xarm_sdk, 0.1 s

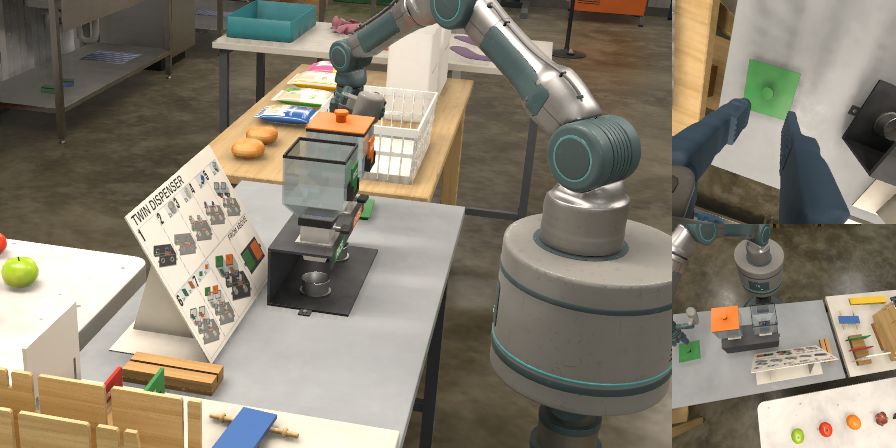R 636 -353 164, 2 -10 -100, -24 97 -10, 42. Base. Camera -145 1697 888, 34 -86 -38, -92 -38 4
arm.set_servo_cartesian([635.7, -352.8, 163.9, -174.4, -0.4, -166.3])
arm.set_gripper_position(396)
base.move(0.0, 0.0, 0.0)

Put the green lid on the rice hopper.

arm.set_servo_cartesian([642.3, -375.7, 101.9, -173.9, -0.1, -165.3])
base.move(0.1, -0.2, 0.0)
